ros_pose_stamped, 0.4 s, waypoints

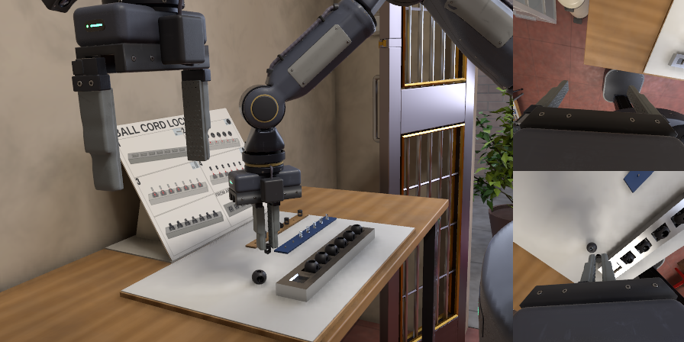R 510 -38 84, 0 0 -100, -70 -71 0, 10. L 417 342 297, 0 0 -100, 0 -100 0, 110. Camera 151 675 369, 45 -87 -20, -89 -45 -5
right_pose: {position: {x: 0.5096, y: -0.0377, z: 0.0843}, orientation: {x: -0.925, y: 0.379, z: -0.002, w: 0.002}}
right_gripper: {position: 0.0103}
left_pose: {position: {x: 0.4174, y: 0.3423, z: 0.2968}, orientation: {x: 1.000, y: 0.000, z: -0.001, w: 0.000}}
left_gripper: {position: 0.1100}

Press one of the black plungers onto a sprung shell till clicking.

right_pose: {position: {x: 0.4545, y: -0.0635, z: 0.0850}, orientation: {x: -0.995, y: 0.100, z: 0.000, w: 0.000}}
right_gripper: {position: 0.0066}
left_pose: {position: {x: 0.4172, y: 0.3420, z: 0.2977}, orientation: {x: 1.000, y: 0.000, z: 0.000, w: 0.000}}
